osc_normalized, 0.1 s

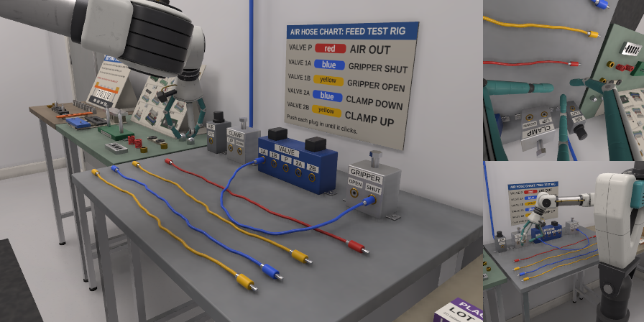R 662 -134 944, 26 35 -90, 54 72 44, 35, tips 0 -27 168, 19 11 199, -20 11 200. Base. Camera -113 -937 1227, 75 58 -31, 61 -79 -1

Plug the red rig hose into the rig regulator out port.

[-0.022, 0.070, -0.019, 0.002, 0.001, 0.113, 0.60, 0.000, 0.000, 0.000, 0.000, 0.000, 0.000, 0.000, 0.000, 0.000, 0.000, 0.000, 0.000]
